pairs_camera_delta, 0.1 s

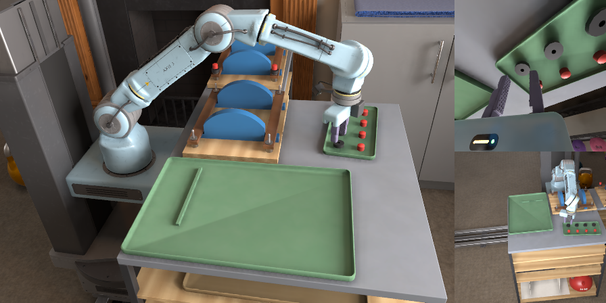R 298 -55 1094, 5 81 58, 65 -47 60, 34. Base. Camera 654, -6 -81 -58

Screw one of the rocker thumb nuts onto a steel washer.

position x=+1 y=+4 z=+1 rotation rx=-0.3 ry=+0.0 rz=-0.5 | base forward=+0 left=+0 turn_left=+0.0
